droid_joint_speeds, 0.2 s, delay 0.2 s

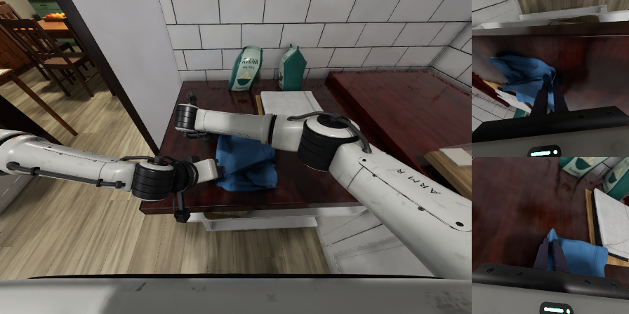R joints 77 -11 -93 59 -142 87 70, 614 55 884, 62 -23 -75, -1 -96 29, 11. L joints 87 42 -112 133 28 -60 120, 435 56 881, 57 -35 -74, 0 90 -43, 13. Torso joints 357. Base. Head 0 52. Camera 145 0 1320, 62 0 -78, 0 -100 0

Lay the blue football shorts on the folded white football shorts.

[0.14, 0.26, 0.12, 0.41, 0.08, 0.13, 0.03, 0.94, 0.07, 0.07, 0.16, 0.08, 0.11, 0.12, 0.00, 0.94, 0.001, 0.000, 0.000, 0.00, 0.00, 0.00]
